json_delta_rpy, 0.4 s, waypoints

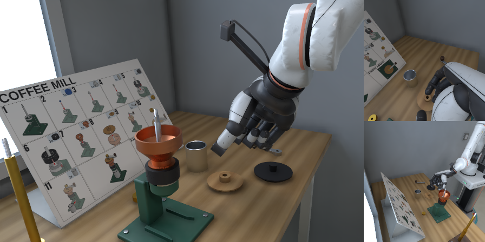R 535 117 895, 47 34 -81, 29 -93 -22, 24, tips 23 35 155, 24 98 157, 9 62 106, -14 57 94, -30 55 85. Base. Camera 230 577 1168, 62 -70 -35, -77 -64 -8

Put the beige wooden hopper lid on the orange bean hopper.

{"arm": {"position": {"x": -8.6, "y": -45.7, "z": -65.8}, "rotation": {"roll": -12.2, "pitch": -3.5, "yaw": -23.6}, "thumb": {"thumb_x": 0.1, "thumb_y": 0.3, "thumb_z": 0.1}, "index": {"index_x": -0.2, "index_y": -0.5, "index_z": -0.2}, "middle": {"middle_x": 0.0, "middle_y": 0.0, "middle_z": -0.8}, "ring": {"ring_x": 0.0, "ring_y": 0.0, "ring_z": 0.1}, "little": {"little_x": 0.5, "little_y": 0.1, "little_z": -0.2}}}
